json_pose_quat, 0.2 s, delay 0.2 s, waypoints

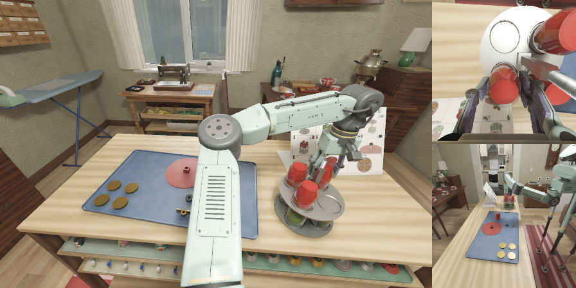R 683 -318 159, 0 0 -100, -3 100 0, 57. Base. Camera 244 6 559, 82 6 -57, 7 -100 0
{"arm": {"position": [0.683, -0.318, 0.159], "rotation": [0.001, -0.017, 1.000, 0.001], "gripper": 0.057}, "base": [0.000, 0.000, 0.000]}

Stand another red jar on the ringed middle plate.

{"arm": {"position": [0.683, -0.317, 0.160], "rotation": [-0.002, -0.012, 1.000, -0.001], "gripper": 0.068}, "base": [-0.001, 0.000, 0.000]}
